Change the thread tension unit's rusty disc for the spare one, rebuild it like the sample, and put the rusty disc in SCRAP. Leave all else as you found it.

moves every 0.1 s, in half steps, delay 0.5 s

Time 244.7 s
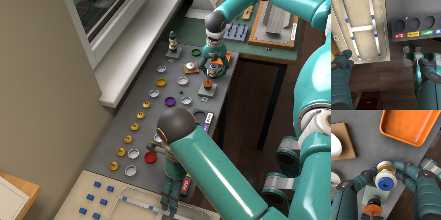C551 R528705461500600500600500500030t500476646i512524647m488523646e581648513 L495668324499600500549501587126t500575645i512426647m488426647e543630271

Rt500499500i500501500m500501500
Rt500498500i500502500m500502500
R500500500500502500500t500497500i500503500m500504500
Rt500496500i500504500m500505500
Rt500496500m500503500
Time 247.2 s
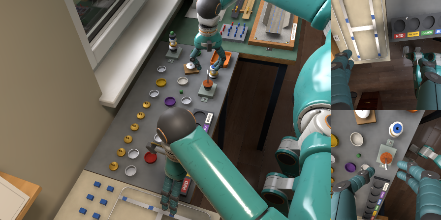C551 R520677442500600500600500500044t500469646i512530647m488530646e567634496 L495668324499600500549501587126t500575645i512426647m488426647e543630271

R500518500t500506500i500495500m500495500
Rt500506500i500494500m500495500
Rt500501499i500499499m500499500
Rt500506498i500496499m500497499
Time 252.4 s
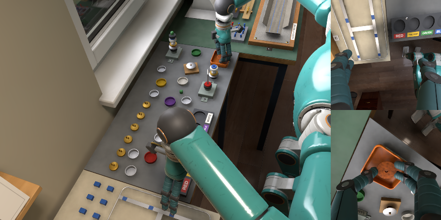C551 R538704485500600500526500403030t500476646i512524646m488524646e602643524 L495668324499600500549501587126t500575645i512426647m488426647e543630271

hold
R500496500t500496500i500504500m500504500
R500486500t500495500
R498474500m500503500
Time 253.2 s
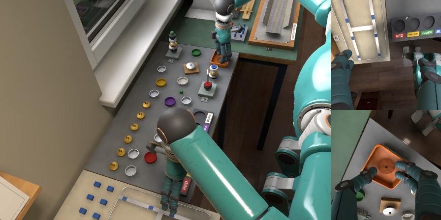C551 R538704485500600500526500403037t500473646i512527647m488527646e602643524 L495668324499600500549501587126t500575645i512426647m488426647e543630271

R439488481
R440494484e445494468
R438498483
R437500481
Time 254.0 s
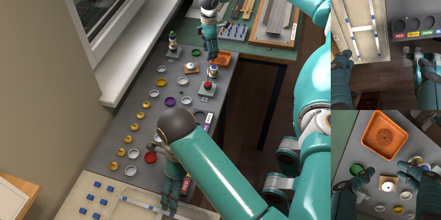C551 R524694481501600500526499404044t500469646i512530647m488530646e587640516 L495668324499600500549501587126t500575645i512426647m488426647e543630271

R486510497
R496504499
hold
hold
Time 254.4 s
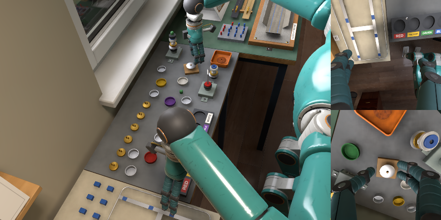C551 R509695477501600499526499403044t500469646i512530647m488530646e576641508 L495668324499600500549501587126t500575645i512426647m488426647e543630271

R502510498
R505522497t500505500i500496500m500496500
R505528497t500506500i500495500m500495500
R502524498t500506500i500495500
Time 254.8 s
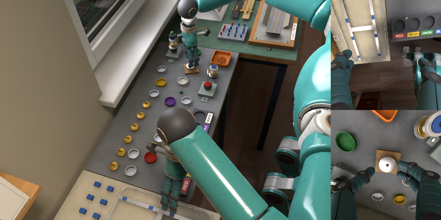C551 R505698476500600500526500403044t500469646i512530647m488530646e573643505 L495668325499600500549501587126t500575645i512426647m488426647e543630271

R500514500t500506500i500495500m500495500
Rt500506500i500495500m500495500
R500502500t500502499i500499500m500500501
Rt500506498i500496499m500497499
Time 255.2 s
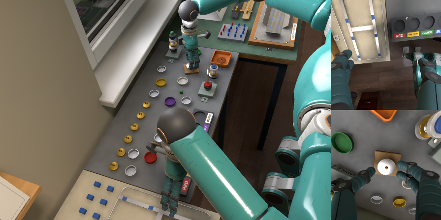C551 R505701475500600500526500403040t500471646i512528647m488528646e573644505 L495668324499600500549501587126t500575645i512426647m488426647e543630271

Rt500511496i500492498m500493498
Rt500514495i500489497m500490497
R500498500
R500488500i500488496m500490497
R500474500500498500500t500513496
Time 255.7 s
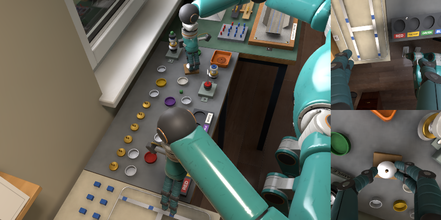C551 R505703475500600500526500403032t500476646i512525647m488524647e573646506 L495668324499600500549501587126t500575645i512426647m488426647e543630271

R500460498500486500500
R501454496500472500500e499472496
R502452492500466500500e501472496
R504454489500466500500e501474496
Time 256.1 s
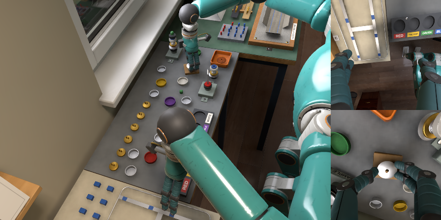C551 R506703475500600500526500403029t500478645i512525647m488523647e573646506 L495668324499600500549501587126t500575645i512426647m488426647e543630271

R507456485500466500500
R508458481500466500500
R512462474500466498500
R512464470500466500500
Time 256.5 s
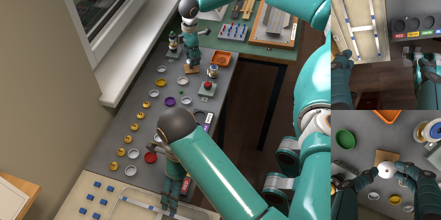C551 R506696475500600500537500407029t500478645i512524646m488523646e573642505 L495668325499600500549501587126t500575645i512426647m488426647e543630271

R515468468500466500500
R515474466500468500500
R516476462500468500500
R519480459500466500500
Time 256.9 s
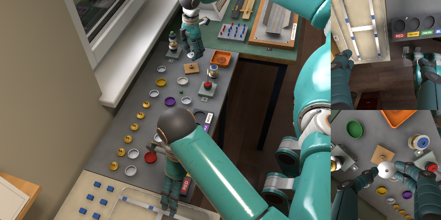C551 R507687472500600500557500418029t500477645i512524646m488523646e573637504 L495668325499600500549501587126t500575645i512426647m488426647e543630271

R519484459500466498500
R519488459500466498500e492490488
R519492457500466500500e496488491
R519494457498468500500
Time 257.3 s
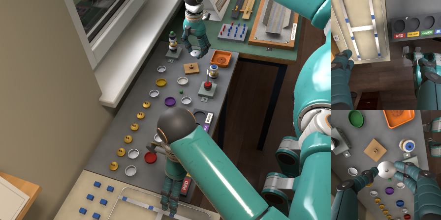C551 R510679465500600500576500436029t500477645i512524646m488523646e572634503 L495668324499600500549501587126t500575645i512426647m488426647e543630271

R519500457498468500500
R519506459500466500500
R513510466500466500500
R509512477500468500500
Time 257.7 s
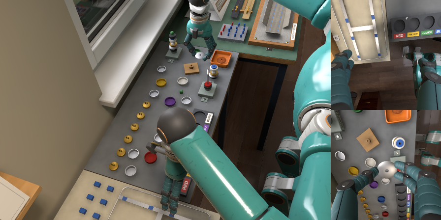C551 R514675455500600500592500461029t500477645i512524646m488523646e571632500 L495668324499600500549501587126t500575645i512426647m488426647e543630271

R504510489500480500500
hold
hold
hold
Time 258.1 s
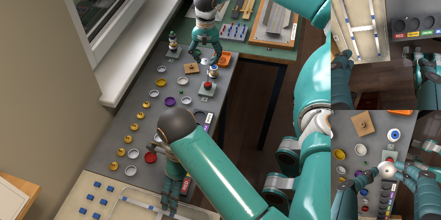C551 R518675447500600500598500482029t500477645i512524646m488523646e569632498 L495668324499600500549501587126t500575645i512426647m488426647e543630271

R500500500
R500504498
R498506498
R498504498
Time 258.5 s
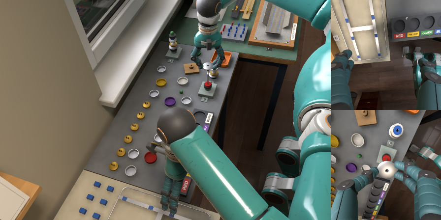C551 R520677443500600500600500501029t500477645i512524646m488523646e568633497 L495668324499600500549501587126t500575645i512426647m488426647e543630271

R498504498
R500504498
R500504498
hold
R500502498
R500504498
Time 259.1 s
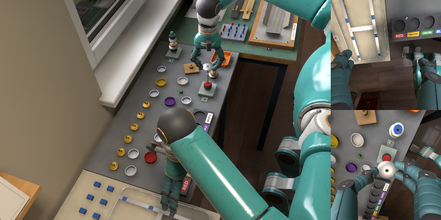C551 R519678442500600500600500500029t500477645i512524646m488523646e568634497 L495668324499600500549501587126t500575645i512426647m488426647e543630271

R500504498
R500502498
R500502498
hold
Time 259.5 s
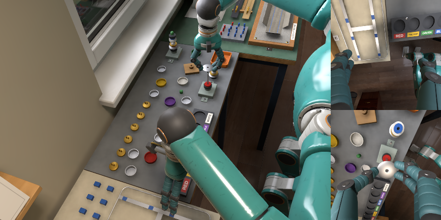C551 R519678442500600500600500500029t500477645i512524646m488523646e567634497 L495668324499600500549501587126t500575645i512426647m488426647e543630271

R500504500
hold
R500502500
R500502500
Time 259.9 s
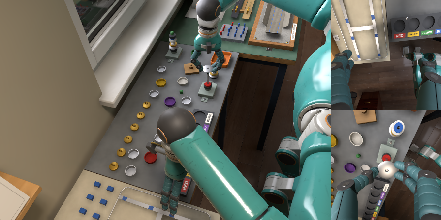C551 R519679441500600500600500500029t500477645i512524646m488523646e567634497 L495668324499600500549501587126t500575645i512426647m488426647e543630271

hold
hold
hold
R500502500
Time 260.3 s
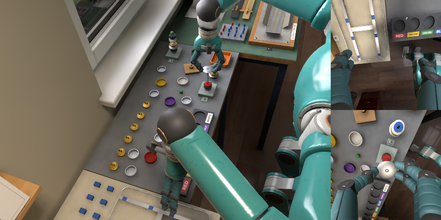C551 R520680441500600500600500500029t500477645i512524646m488523646e567635497 L495668324499600500549501587126t500575645i512426647m488426647e543630271

R500506500
R500510500
R500510500
R500510500
R500510500
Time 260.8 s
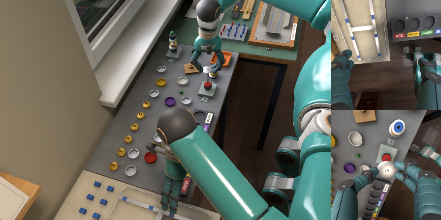C551 R519680441500600500600500500029t500477645i512524646m488523646e567635497 L495668324499600500549501587126t500575645i512426647m488426647e543630271

R500510500
R500510500
R500508500
R500506500
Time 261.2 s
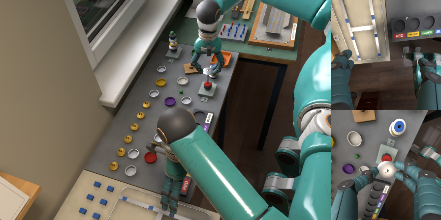C551 R519682441500600500600500500029t500477645i512524646m488523646e567636497 L495668324499600500549501587126t500575645i512426647m488426647e543630271

hold
R500502500
R500504500
hold
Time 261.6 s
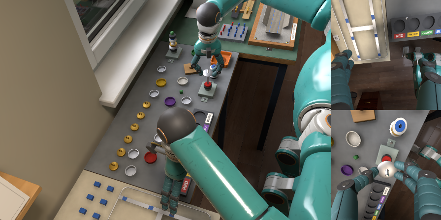C551 R519684441500600500600500500029t500477645i512524646m488523646e567637497 L495668324499600500549501587126t500575645i512426647m488426647e543630271

R500502500
R500504500
hold
hold
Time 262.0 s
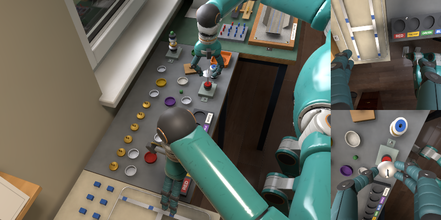C551 R519685441500600500600500500029t500477645i512524646m488523646e567638497 L495668324499600500549501587126t500575645i512426647m488426647e543630271

hold
R500512500t500511497i500491498m500492498
R500524500t500509498i500492498m500493498
R500538500t500508498m500494498e500512502
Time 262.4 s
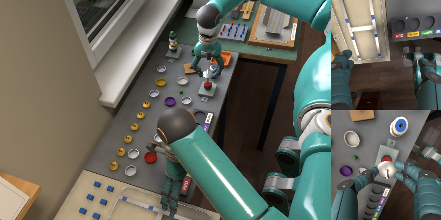C551 R519686441500600500600500500029t500477645i512524646m488523646e567638497 L495668324499600500549501587126t500575645i512426647m488426647e543630271

R500546500t500507498i500493498
R500538500m500495499
R500528500t500507498i500494498
R500516500m500496499
hold
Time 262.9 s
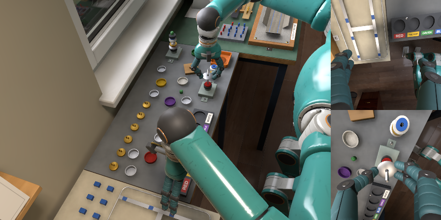C551 R519689441500600500600500500029t500477646i512524647m488523646e567640498 L495668324499600500549501587126t500575645i512426647m488426647e543630271

Rt500506499i500494499
hold
Rt500505499i500496499m500497499
R500500500500498500500t500502500i500498500m500499500
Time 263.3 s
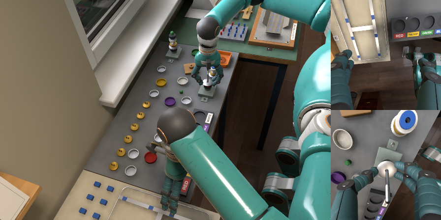C551 R519697441500600500600500500030t500477646i512524647m488523646e567644498 L495668324499600500549501587126t500575645i512426647m488426647e543630271

Rt500499500i500501500m500501500
Rt500498500i500502500m500502500
R500500500500502500500t500497500i500503500m500503500
Rt500496500i500504500m500504500
R500498500t500494499i500504500m500504500
R500488500i500502500
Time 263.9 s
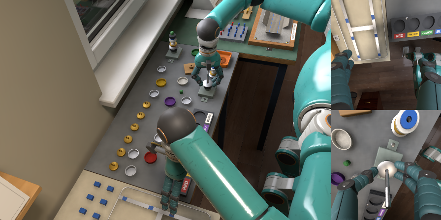C551 R519698441500600500600500500030t500477646i512525647m488524646e567644498 L495668324499600500549501587126t500575645i512426647m488426647e543630271

R500472500m500502500
R500448500t500499500
R500430500
R500430500
